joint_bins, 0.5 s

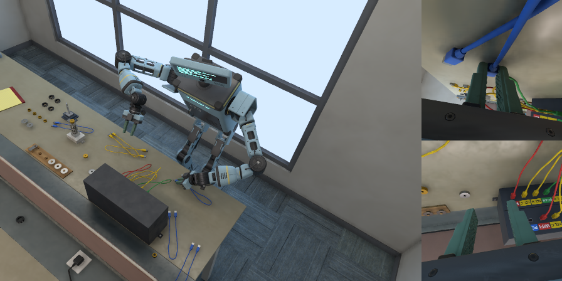R joints 145 63 -121 133 57 -58 69, 508 -247 194, 61 13 -78, -20 98 0, 39. L joints 88 51 -83 100 105 -42 -54, 494 131 18, 7 -72 -69, 100 10 0, 13. Torso joints 381. Base. Camera 1412 750 1568, -62 -31 -72, -56 82 12

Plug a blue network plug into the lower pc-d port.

123 90 135 83 189 103 136 115 155 141 140 156 130 108 164 0 128 128 128 128
